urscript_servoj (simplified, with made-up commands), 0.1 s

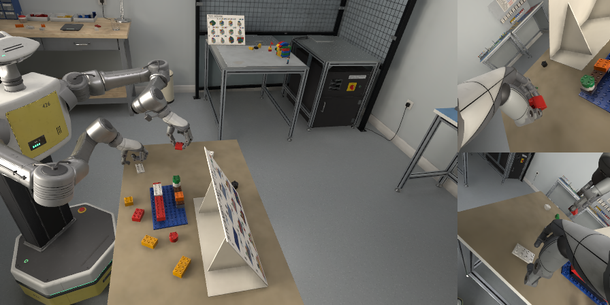R joints 85 24 -88 130 39 -75 87, 427 154 49, 0 0 -100, 70 71 0, 26, tips 15 21 122, 17 80 124, 7 47 80, -11 43 71. L joints 71 71 -65 133 54 -89 94, 602 250 143, 0 0 -100, -96 -28 0, 25, tips 15 -29 133, 26 -70 135, 7 -70 135, -11 -47 60. Torso joints 601. Base. Camera 1134 -664 884, -25 76 -59, 93 36 7
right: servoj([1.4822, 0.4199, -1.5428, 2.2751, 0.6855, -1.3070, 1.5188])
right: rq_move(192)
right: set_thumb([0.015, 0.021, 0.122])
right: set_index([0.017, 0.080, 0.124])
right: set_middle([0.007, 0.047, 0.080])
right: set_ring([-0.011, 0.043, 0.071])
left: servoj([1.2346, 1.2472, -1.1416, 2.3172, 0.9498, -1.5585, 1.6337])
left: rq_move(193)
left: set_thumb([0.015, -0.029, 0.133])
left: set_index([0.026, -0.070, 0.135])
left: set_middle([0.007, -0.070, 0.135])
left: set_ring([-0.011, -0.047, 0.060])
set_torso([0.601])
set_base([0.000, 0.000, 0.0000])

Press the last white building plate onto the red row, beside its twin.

right: servoj([1.4694, 0.3947, -1.5544, 2.2398, 0.6691, -1.2978, 1.5135])
right: rq_move(191)
left: servoj([1.2340, 1.2478, -1.1415, 2.3168, 0.9496, -1.5575, 1.6331])
left: rq_move(231)
left: set_thumb([0.009, -0.070, 0.115])
left: set_index([0.023, -0.049, 0.127])
left: set_middle([0.006, -0.052, 0.127])
left: set_ring([-0.011, -0.046, 0.060])
